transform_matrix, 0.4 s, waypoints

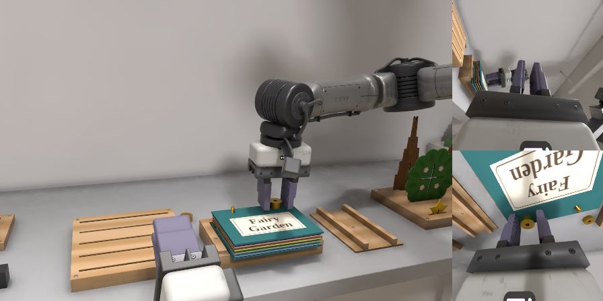R 462 -159 66, 1 1 -100, 69 73 1, 31. L 434 145 136, 73 -53 42, -34 25 91, 13. Base. Camera 181 430 343, 53 -80 -28, -83 -56 4
right matrix: -0.727 0.687 0.007 0.462 0.687 0.727 0.005 -0.159 -0.002 0.009 -1.000 0.066; gripper: 0.031
left matrix: 0.590 -0.340 0.732 0.434 0.807 0.250 -0.535 0.145 -0.001 0.907 0.422 0.136; gripper: 0.013
base: 0.000 0.000 0.000

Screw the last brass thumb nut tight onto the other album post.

right matrix: -0.988 -0.158 0.000 0.463 -0.158 0.987 0.005 -0.159 -0.001 0.005 -1.000 0.066
left matrix: 0.586 -0.335 0.738 0.433 0.810 0.241 -0.534 0.145 0.001 0.911 0.413 0.136
